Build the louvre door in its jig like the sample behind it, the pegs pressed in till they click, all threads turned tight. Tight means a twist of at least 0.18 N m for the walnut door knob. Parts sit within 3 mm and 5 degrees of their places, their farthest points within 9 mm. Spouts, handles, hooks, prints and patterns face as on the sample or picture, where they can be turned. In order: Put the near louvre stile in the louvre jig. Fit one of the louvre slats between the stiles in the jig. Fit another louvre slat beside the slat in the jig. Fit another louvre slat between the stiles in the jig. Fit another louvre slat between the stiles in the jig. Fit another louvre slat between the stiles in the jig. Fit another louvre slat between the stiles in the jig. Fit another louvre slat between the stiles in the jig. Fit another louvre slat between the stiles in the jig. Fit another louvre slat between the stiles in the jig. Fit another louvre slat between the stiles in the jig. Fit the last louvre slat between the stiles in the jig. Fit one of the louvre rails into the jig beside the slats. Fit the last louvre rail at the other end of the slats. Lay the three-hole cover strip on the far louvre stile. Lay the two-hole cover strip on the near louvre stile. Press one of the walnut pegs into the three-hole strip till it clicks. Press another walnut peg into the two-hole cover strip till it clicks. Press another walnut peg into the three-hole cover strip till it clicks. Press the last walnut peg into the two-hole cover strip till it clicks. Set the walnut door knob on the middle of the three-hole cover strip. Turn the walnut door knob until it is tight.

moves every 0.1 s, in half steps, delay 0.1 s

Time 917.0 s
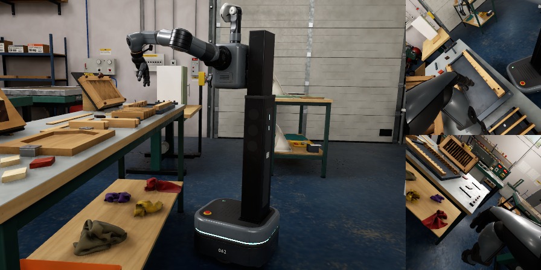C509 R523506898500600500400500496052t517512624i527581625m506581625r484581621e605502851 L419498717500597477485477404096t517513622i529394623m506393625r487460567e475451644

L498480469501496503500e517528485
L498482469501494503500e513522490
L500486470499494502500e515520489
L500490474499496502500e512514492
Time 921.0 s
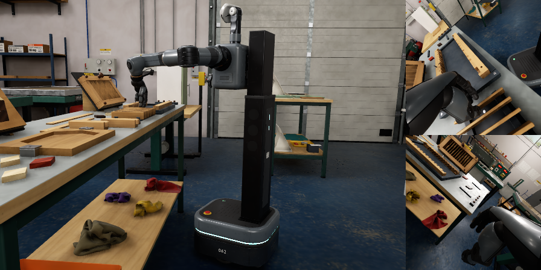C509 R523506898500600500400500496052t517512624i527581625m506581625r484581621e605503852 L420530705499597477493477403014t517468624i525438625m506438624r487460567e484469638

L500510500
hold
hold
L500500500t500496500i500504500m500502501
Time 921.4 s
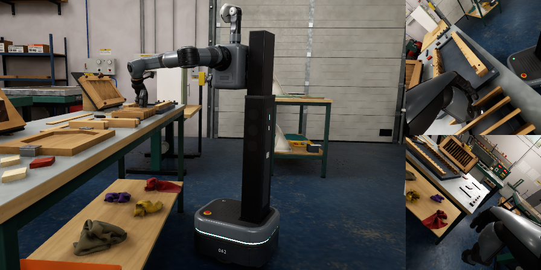C509 R523506898500600500400500496052t517512624i527581625m506581625r484581621e605503852 L420532705498597477493477403014t517468624i525438625m506438624r487460567e484469638

Lt500494500i499506500m500504501
Li499506500m500505500
Lt500499500i499507500m500506500
Li499506499m500506499
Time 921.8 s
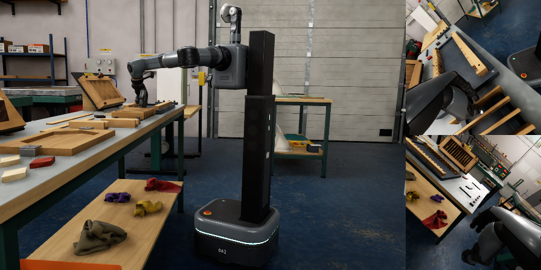C509 R523506898500600500400500496052t517512624i527581625m506581625r484581621e605503852 L420532705498597477493477403006t517465624i524443625m506442625r487460567e484469638

Li500503499m500506499
Lt501488497i500505498m500503498r500500499
Lt503477492i499508496m500505496r500500497
L500498500t504470487i499512495m500509494
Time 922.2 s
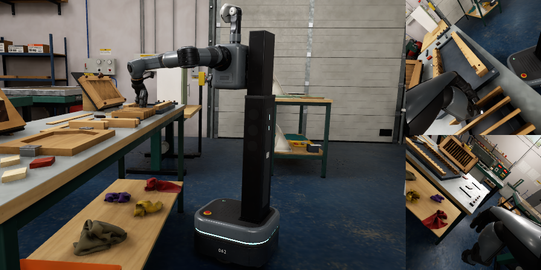C509 R523506898500600500400500496052t517512624i527581625m506581625r484581621e605503852 L420532706499597477493477403003t516466624i524447625m506447625r487460567e484469638

L500486500t504472488i499513494m500510494r500500497
L500470500i499514494r500500497
L500450500t503474489r500500497
L501440503m500511495r500500497e501480498
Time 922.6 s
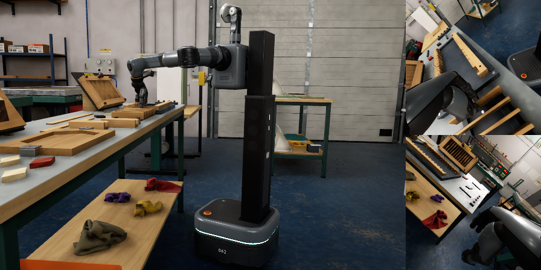C509 R523506898500600500400500496052t517512624i527581625m506581625r484581621e605503852 L420529705498597478493477403000t516462623i524446625m506446624r487460563e484469638

L499444519494498500500e482464508
L498456536487500501500r500500497
L496476546482500501500
L496492546482500501500e452454532
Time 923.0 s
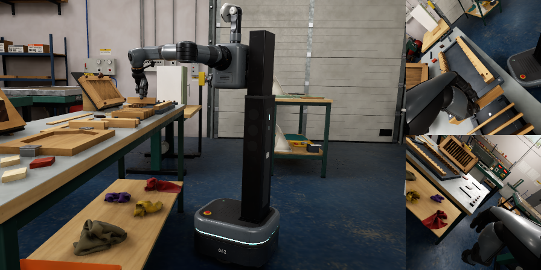C509 R523506898500600500400500496052t517512624i527581625m506581625r484581621e605502851 L420518709498596473493473404000t516462623i524446625m506445625r487460560e481462640

L495498543482500501500t504475489i499515494m500512494r500499498e451512530
L495500548482500501500e443562533
L493500569476500501500e424586557
L492502588469500502500r500498499
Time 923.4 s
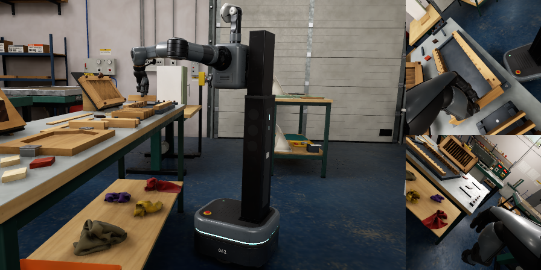C509 R523506898500600500400500496052t517512624i527581625m506581625r484581621e605502851 L419517719498591459493459409000t516462623i524446625m506445624r487459557e470462646

L491500596465502505500
L494502588468502504500e426534606
L497506570475502503500e446514590
L498512551481500503500e463502569
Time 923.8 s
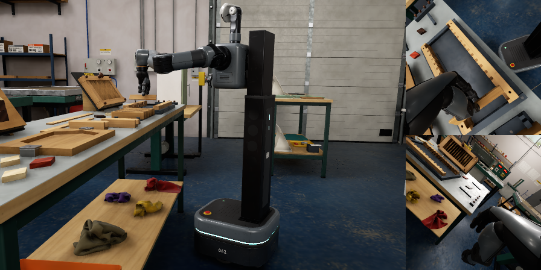C509 R523506898500600500400500496052t517512624i527581625m506581625r484581621e605502851 L417517737496579438494438422000t516462623i524446625m506445625r486457556e451476668

L499516534488500504500e476496547
L497514523492502503500e486494529
L500508511
L501502503500500500500
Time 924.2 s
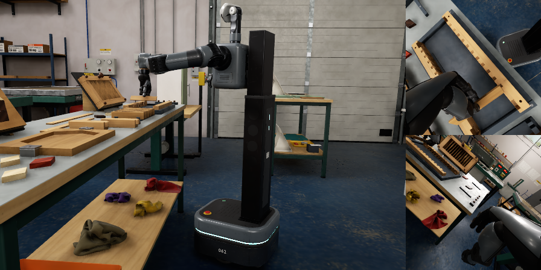C509 R523506898500600500400500496052t517512624i527581625m506581625r484581621e605502851 L417520745495571430494430429000t516462623i524446625m506445625r486457556e445476679

hold
hold
L503508503503500499500
L506514507503498497500
